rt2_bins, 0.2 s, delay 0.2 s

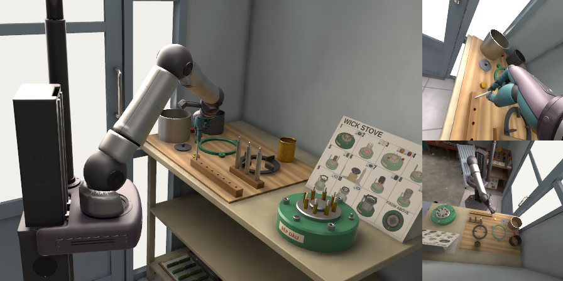R 411 477 137, 0 6 -100, -2 100 6, 0, tips 15 36 124, 17 52 126, 7 44 69, -10 40 61, -21 40 56. Base. Camera 64 -1126 776, 22 90 -37, 97 -22 6

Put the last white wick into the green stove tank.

0 145 98 138 128 128 113 255 128 129 128 128 128 128 128 128 126 128 129 127 128 128 127 128 128 128
